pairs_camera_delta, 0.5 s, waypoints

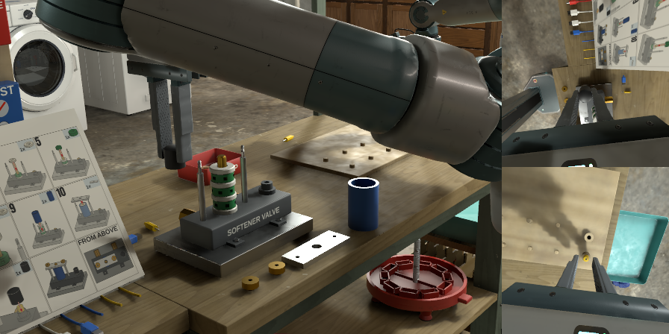R 438 -130 1783, 4 95 32, 69 -26 68, 34. L -116 -24 1070, 5 94 32, -76 -18 63, 31. Base. Camera 538, -4 -94 -32

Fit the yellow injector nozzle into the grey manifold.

R: position x=+1 y=+20 z=+8 rotation rx=+0.1 ry=+0.0 rz=+0.1 | L: position x=+0 y=+0 z=+0 rotation rx=+0.0 ry=+0.0 rz=-0.1 grip=-30 | base forward=+0 left=+0 turn_left=+0.0
